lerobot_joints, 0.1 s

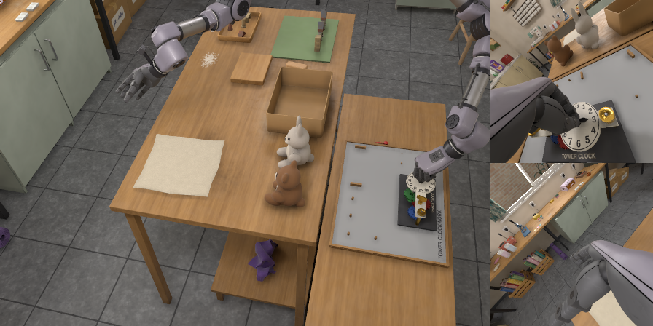R joints 48 -1 53 140 69 -34, 773 -275 353, 87 -8 -49, -31 -86 -40, 96, tips 15 -12 123, 26 105 124, 5 106 125, -16 106 122, -40 102 103. L joints -29 57 79 111 -41 -85, 243 543 99, -1 -1 -100, -76 65 0, 0, tips 16 -40 125, 20 -47 124, 5 -45 123, -12 -42 56, -28 -40 51. Torso joints 675. Base. Camera 1312 867 1305, -45 -50 -74, -69 72 -6
{"right_j1.pos": 48.0, "right_j2.pos": -1.3, "right_j3.pos": 53.1, "right_j4.pos": 139.7, "right_j5.pos": 68.5, "right_j6.pos": -34.2, "right_grip.pos": 100, "right_thumb_x.pos": 15.0, "right_thumb_y.pos": -12.1, "right_thumb_z.pos": 123.1, "right_index_x.pos": 25.9, "right_index_y.pos": 105.4, "right_index_z.pos": 124.4, "right_middle_x.pos": 5.0, "right_middle_y.pos": 106.3, "right_middle_z.pos": 125.3, "right_ring_x.pos": -16.1, "right_ring_y.pos": 106.2, "right_ring_z.pos": 121.7, "right_little_x.pos": -39.7, "right_little_y.pos": 102.0, "right_little_z.pos": 103.2, "left_j1.pos": -29.4, "left_j2.pos": 57.1, "left_j3.pos": 78.8, "left_j4.pos": 110.7, "left_j5.pos": -40.8, "left_j6.pos": -84.6, "left_grip.pos": 0, "left_thumb_x.pos": 15.5, "left_thumb_y.pos": -39.7, "left_thumb_z.pos": 124.7, "left_index_x.pos": 20.4, "left_index_y.pos": -46.9, "left_index_z.pos": 124.0, "left_middle_x.pos": 5.0, "left_middle_y.pos": -44.7, "left_middle_z.pos": 122.7, "left_ring_x.pos": -11.7, "left_ring_y.pos": -42.5, "left_ring_z.pos": 56.3, "left_little_x.pos": -27.8, "left_little_y.pos": -40.2, "left_little_z.pos": 50.6, "t1.pos": 674.8, "forward.pos": 0.0, "left.pos": 0.0, "turn_left.pos": 0.0}

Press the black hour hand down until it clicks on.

{"right_j1.pos": 47.9, "right_j2.pos": -1.3, "right_j3.pos": 53.2, "right_j4.pos": 139.7, "right_j5.pos": 68.6, "right_j6.pos": -34.3, "right_grip.pos": 100, "right_thumb_x.pos": 15.0, "right_thumb_y.pos": -12.0, "right_thumb_z.pos": 123.1, "right_index_x.pos": 25.9, "right_index_y.pos": 105.4, "right_index_z.pos": 124.4, "right_middle_x.pos": 5.0, "right_middle_y.pos": 106.3, "right_middle_z.pos": 125.3, "right_ring_x.pos": -16.1, "right_ring_y.pos": 106.2, "right_ring_z.pos": 121.8, "right_little_x.pos": -39.7, "right_little_y.pos": 102.0, "right_little_z.pos": 103.2, "left_j1.pos": -34.8, "left_j2.pos": 61.8, "left_j3.pos": 84.7, "left_j4.pos": 112.8, "left_j5.pos": -35.3, "left_j6.pos": -80.4, "left_grip.pos": 11, "left_thumb_x.pos": 15.5, "left_thumb_y.pos": -30.7, "left_thumb_z.pos": 124.7, "left_index_x.pos": 22.4, "left_index_y.pos": -62.9, "left_index_z.pos": 126.0, "left_middle_x.pos": 5.0, "left_middle_y.pos": -62.7, "left_middle_z.pos": 125.7, "left_ring_x.pos": -11.7, "left_ring_y.pos": -41.5, "left_ring_z.pos": 61.3, "left_little_x.pos": -27.8, "left_little_y.pos": -39.2, "left_little_z.pos": 56.6, "t1.pos": 674.8, "forward.pos": 0.0, "left.pos": -0.1, "turn_left.pos": 0.0}
